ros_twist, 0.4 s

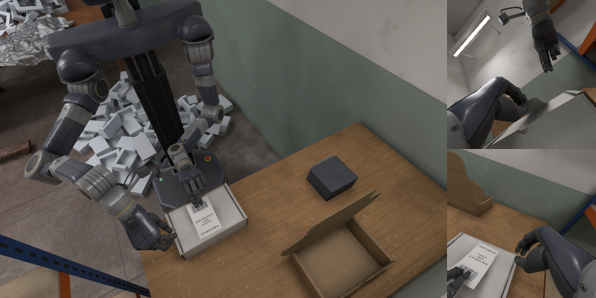R 633 -141 1002, 3 37 -93, 100 1 4, 5, tips 15 37 124, 23 57 125, 6 57 125, -10 40 66, -22 39 60. L 555 -35 942, 91 2 -41, -41 -1 -91, 0, tips 15 -41 124, 24 -52 125, 6 -53 124, -10 -43 56, -22 -42 51. Base. Camera 905 -52 1643, -57 21 -79, 45 89 -8

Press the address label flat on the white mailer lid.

right_twist: {linear: {x: 0.009, y: 0.113, z: -0.057}, angular: {x: 0.00, y: 0.00, z: 0.00}}
right_gripper: {position: 0.005}
right_thumb: {thumb_x: 0.000, thumb_y: 0.000, thumb_z: 0.000}
right_index: {index_x: 0.000, index_y: 0.000, index_z: 0.000}
right_middle: {middle_x: 0.000, middle_y: 0.000, middle_z: 0.000}
right_ring: {ring_x: 0.000, ring_y: 0.000, ring_z: 0.000}
right_little: {little_x: 0.000, little_y: 0.000, little_z: 0.000}
left_twist: {linear: {x: 0.000, y: 0.000, z: 0.000}, angular: {x: 0.00, y: 0.00, z: 0.00}}
left_gripper: {position: 0.000}
left_thumb: {thumb_x: 0.003, thumb_y: 0.000, thumb_z: -0.001}
left_index: {index_x: 0.000, index_y: 0.000, index_z: 0.000}
left_middle: {middle_x: -0.002, middle_y: 0.004, middle_z: 0.000}
left_ring: {ring_x: 0.000, ring_y: 0.000, ring_z: 0.000}
left_little: {little_x: 0.000, little_y: 0.000, little_z: 0.000}
cmd_vel: {linear: {x: 0.000, y: 0.000}, angular: {z: 0.000}}
